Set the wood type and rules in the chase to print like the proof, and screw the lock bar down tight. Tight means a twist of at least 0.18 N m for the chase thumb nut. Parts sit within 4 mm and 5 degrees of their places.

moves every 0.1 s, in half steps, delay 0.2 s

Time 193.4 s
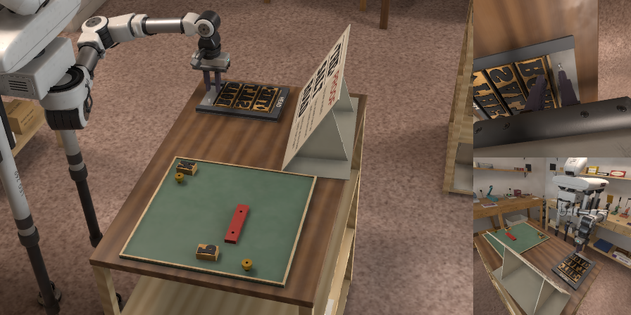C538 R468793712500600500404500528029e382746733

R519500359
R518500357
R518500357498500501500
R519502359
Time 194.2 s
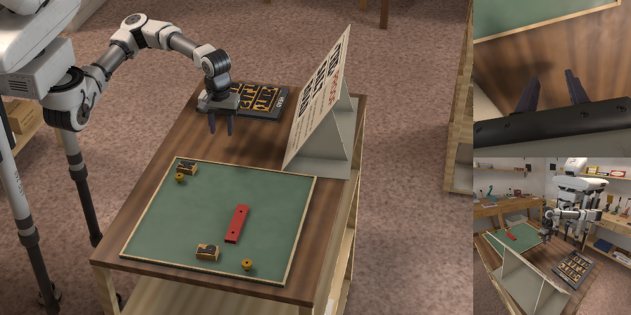C538 R476793653500600500404500527042e417740720

R517500360499500498500e589494406
R517498360
R519500359
R519502359
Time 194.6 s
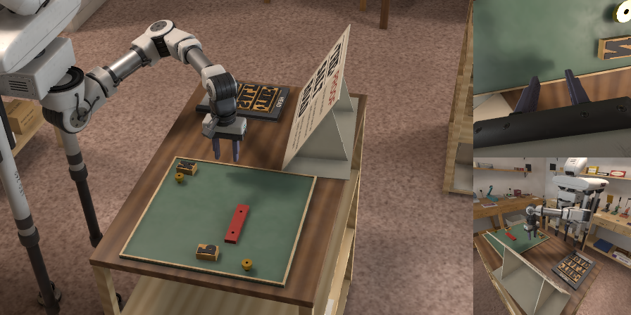C538 R480793622500600500404499526042e438737701

R517502364497498499500
R518502375
R514502399
R512502425
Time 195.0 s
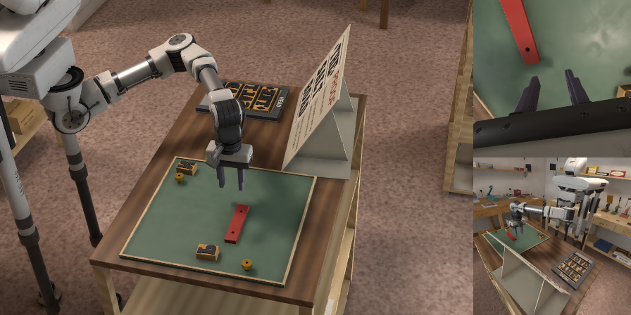C538 R484793596500600501403500526042e453736676

R507502456
R505500479
R504500494
R502500499500500500500
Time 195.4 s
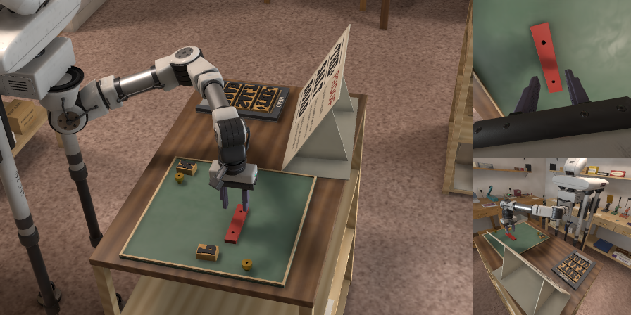C538 R487793575500600500403500525042e457737660

hold
hold
R500506500
R500514500
R499524498
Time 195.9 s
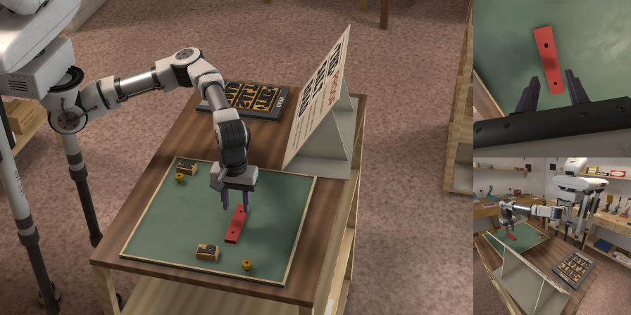C538 R487793574500600500403500525042e457737659

R499530498
R502534499
R502534499
R500526500
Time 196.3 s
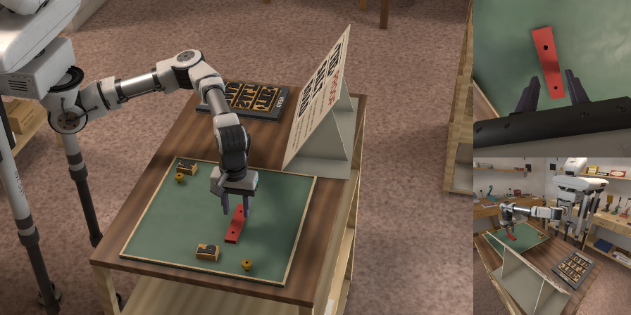C538 R487798574500600500403500525042e458739659

R500518500
hold
hold
R500500500500502500478
